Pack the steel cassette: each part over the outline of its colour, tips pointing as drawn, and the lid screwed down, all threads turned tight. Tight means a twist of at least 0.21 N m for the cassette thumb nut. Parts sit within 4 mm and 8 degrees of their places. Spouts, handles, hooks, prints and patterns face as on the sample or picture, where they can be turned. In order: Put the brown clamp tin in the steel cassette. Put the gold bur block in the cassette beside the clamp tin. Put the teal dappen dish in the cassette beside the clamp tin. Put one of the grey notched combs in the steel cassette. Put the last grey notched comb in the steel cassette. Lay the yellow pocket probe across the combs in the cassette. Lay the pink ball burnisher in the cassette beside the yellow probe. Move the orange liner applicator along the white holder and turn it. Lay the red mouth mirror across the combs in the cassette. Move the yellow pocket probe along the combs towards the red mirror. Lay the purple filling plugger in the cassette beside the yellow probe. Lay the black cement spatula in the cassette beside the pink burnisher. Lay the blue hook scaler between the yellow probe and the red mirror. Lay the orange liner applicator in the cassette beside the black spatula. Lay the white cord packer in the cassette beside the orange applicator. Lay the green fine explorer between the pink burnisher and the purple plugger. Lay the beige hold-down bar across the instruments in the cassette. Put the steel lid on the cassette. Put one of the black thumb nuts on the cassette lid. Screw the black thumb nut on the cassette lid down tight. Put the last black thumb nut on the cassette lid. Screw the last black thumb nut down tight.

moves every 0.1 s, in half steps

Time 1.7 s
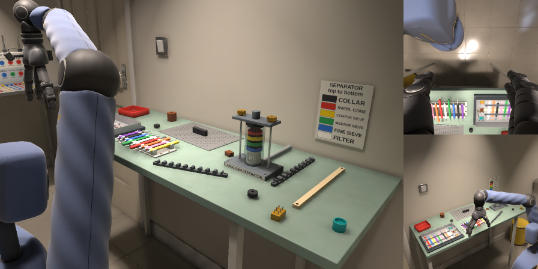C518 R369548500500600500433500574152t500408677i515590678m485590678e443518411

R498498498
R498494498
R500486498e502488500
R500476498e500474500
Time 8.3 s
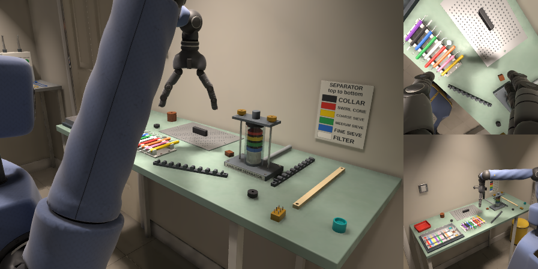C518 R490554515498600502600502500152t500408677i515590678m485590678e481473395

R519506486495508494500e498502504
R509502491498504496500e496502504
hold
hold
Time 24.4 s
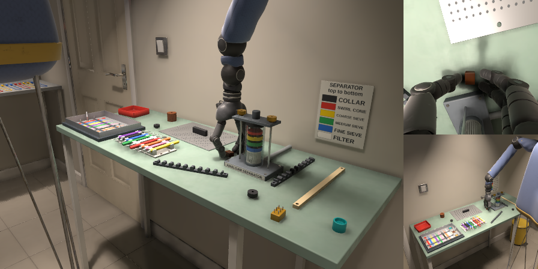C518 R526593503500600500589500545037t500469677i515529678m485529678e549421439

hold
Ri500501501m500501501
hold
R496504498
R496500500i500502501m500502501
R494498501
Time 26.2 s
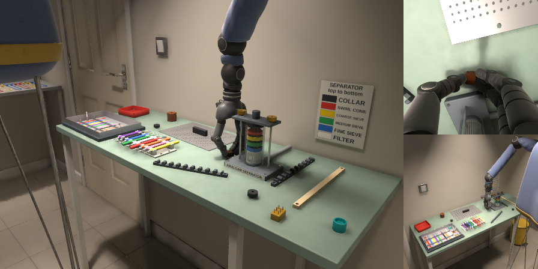C518 R525592503500600500589500545018t500479677i515519678m485520679e549421438

Rt500511496i500491497m500491497
hold
hold
R496490500500502500500
R494480499
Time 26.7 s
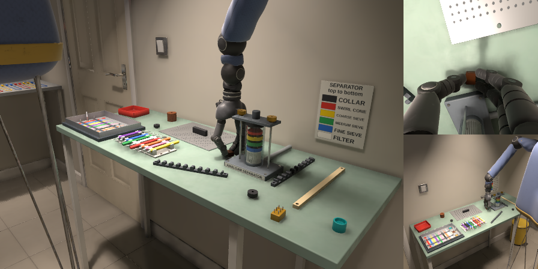C518 R525592503500600500590500544017t500480677i515519678m485520679e549420438

R483472492500506500500
R470472487500510500500
R458478482500514500500
R452488479500518500500
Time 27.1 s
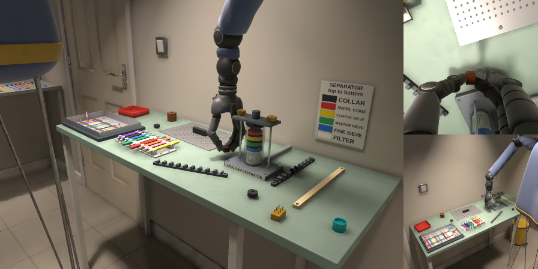C518 R520587501500600500592500538017t500480677i515519678m485520679e550417436

R451502477500518500500e511526489
R453512479498516500500e514550484
R464518484498512500500e520560478
R477520490500508500500e520564476
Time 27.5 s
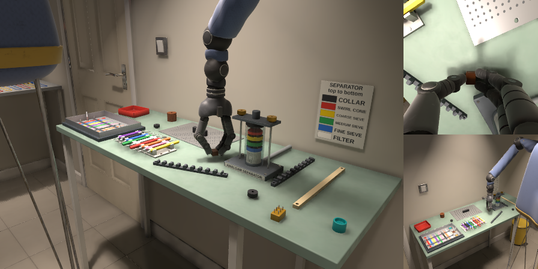C518 R511589496499600500596501527017t500480677i515519678m485520679e553425433

R487516495500504500500e512544483
R492516497500502500500
hold
hold
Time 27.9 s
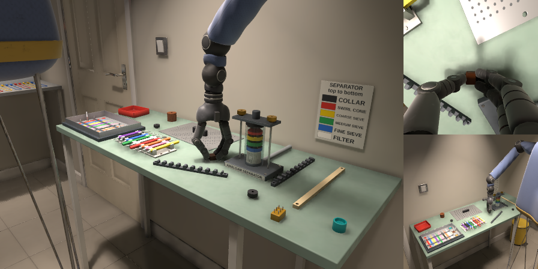C518 R510592496499600500597501525017t500480677i515519678m485520678e554431431

R498496500
hold
hold
hold
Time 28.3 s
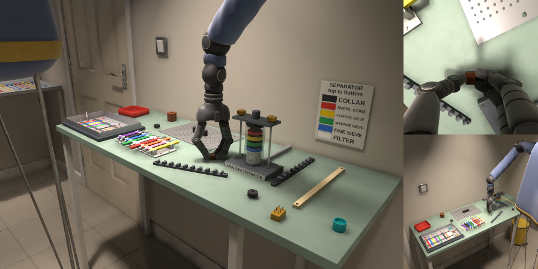C518 R510592496499600500597501525017t500480677i515519678m485520679e555431431

Rt500505498i500496498m500495498
Rt500501500i500499500m500499500
Rt500499500i500502500m500502500
Rt500497500i500503500m500503500
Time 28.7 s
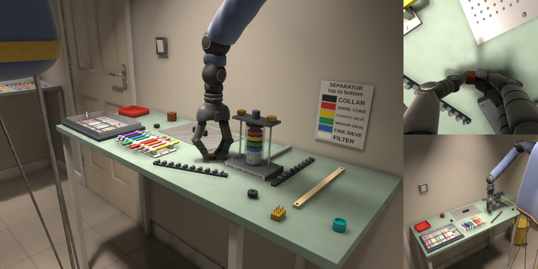C518 R510592496499600500597501525021t500478677i515520678m485521679e555431431

Rt500496500i500504500m500504500
Rt500494500i500506500m500506500
Rm500504500
hold
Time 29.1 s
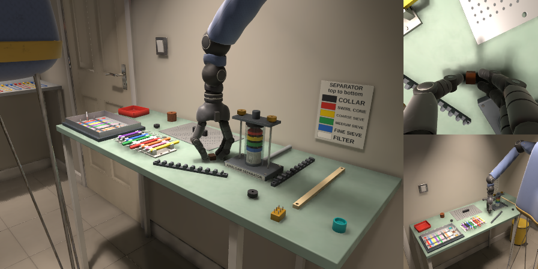C518 R510592496499600500597501525032t500472677i515526678m485526679e555431431

hold
Rm500500499
R498492500
R498482500
R496468500
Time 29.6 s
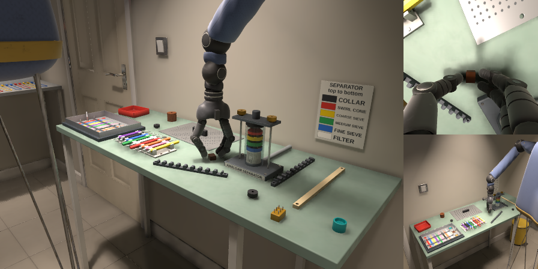C518 R510590496499600500597501525033t500472677i515527678m485526678e555429431

R496456500500502500500
R498458500500520500500t500496499i500504499m500505500
R498472498498548498500
R498486498498570498500i500504500e524554461
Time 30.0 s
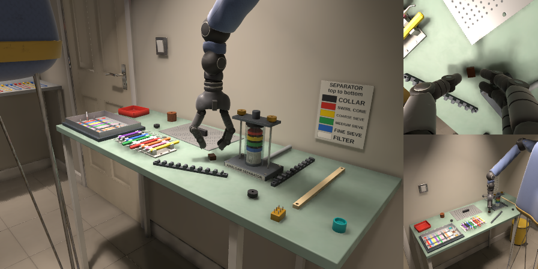C518 R509583496500600500600500501039t500468676i515530678m485530678e557426428

R498494500498580500500e526568457
R500498498500582500500
R496498500500582498500
R496496500498584498500
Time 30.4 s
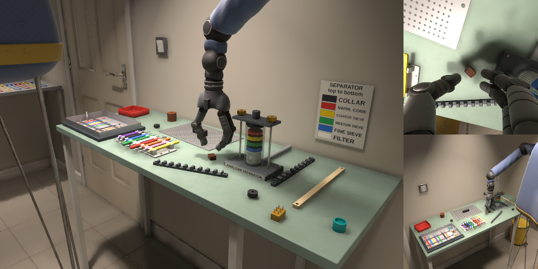C518 R510582496500600500582500443041t500468676i515531678m485531678e561437421

R494500501498584500500
R496498500500580500500
R496500498500572498500
R498498498500558498500
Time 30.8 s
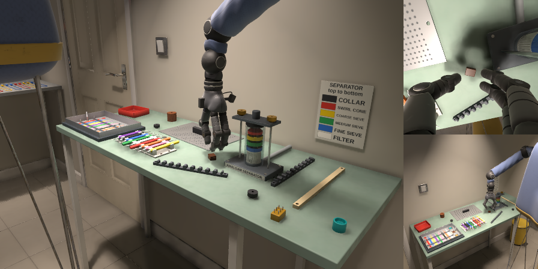C518 R509582496500600500539500408041t500468676i515531678m485531678e562444417

R496498498500540500500e501512494
R498498500500522500500
R496498502500510500500
R496498500
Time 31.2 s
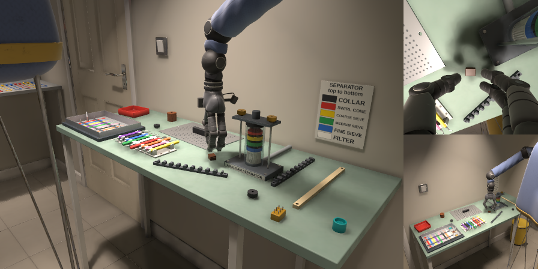C518 R509583496499600500524500403041t500468676i515531678m485531678e563446416

hold
hold
R498514500500494498500
R498528500500492498500
R498532500500492500500
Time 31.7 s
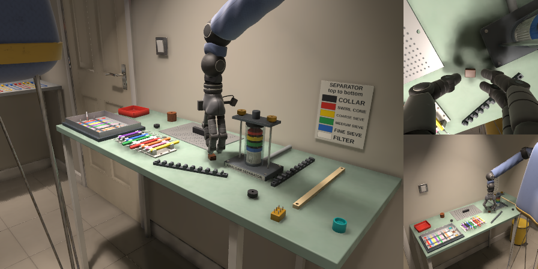C518 R509586496500600500528500404041t500468676i515531678m485531678e562448417

R500528500
R498524498
R498518498500500498500
R498510500
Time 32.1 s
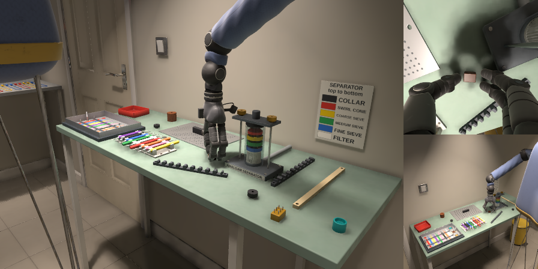C518 R510591495500600500530500404041t500468676i515531678m485531678e561451417

hold
hold
Rt500503500i500496500m500496500
Rt500504500i500495500
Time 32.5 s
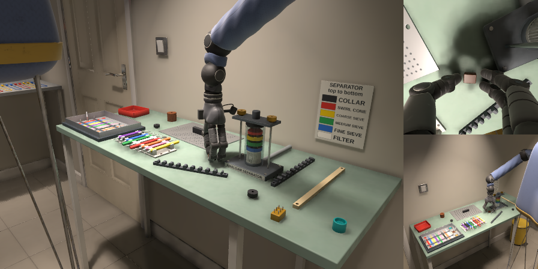C518 R510592496500600500530500404038t500469676i515529678m485529678e561452417

Rt500504500i500495500m500496500
Rt500504500i500495500m500496500
Rt500504500i500495500m500496500
Rt500504500i500495500m500496500
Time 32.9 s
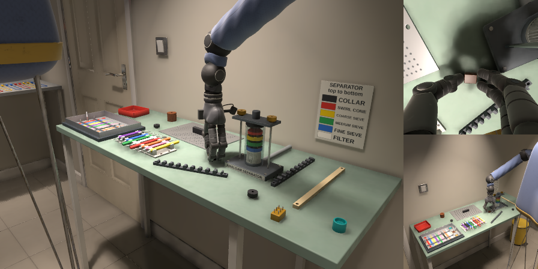C518 R510592496500600500530500404027t500474676i515523678m485525678e561452417

Rt500504500i500495500m500496500
Rt500499500i500499500m500496500
Rm500495500
Rt500503499i500497499m500499499
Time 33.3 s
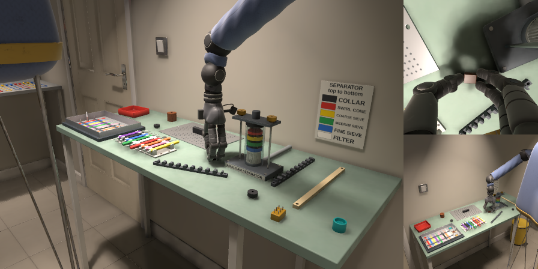C518 R510592496500600500530500404026t500473676i515522678m485521678e561452417

Rt500509498i500493498m500497499
Rt500510497
Rm500496499
Ri500493498m500494498
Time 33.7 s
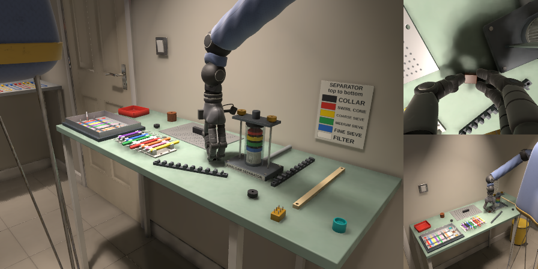C518 R510592496500600500529500404023t500476676i515521678m485522678e561452417

Rt500508498
Ri500492498
hold
R496496500t500509497i500492497
